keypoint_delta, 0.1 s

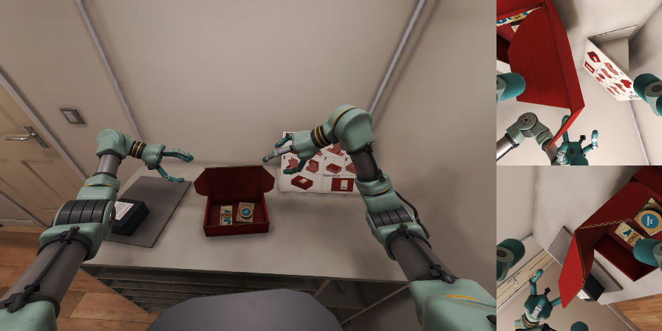R 103 336 472, -62 70 36, -14 36 -92, 98, tips 0 -57 147, 49 28 147, -49 28 147. L -246 401 514, 86 50 10, -22 19 96, 97, tips 0 57 146, 49 -28 147, -49 -28 147. Base. Camera 633, 0 62 79, 100 0 0

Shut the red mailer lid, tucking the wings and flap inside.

R536514543481511482479478463t500500500i500500500m500500500 L500500500499501504501499496t500500501i500500500m500500500 B500500500
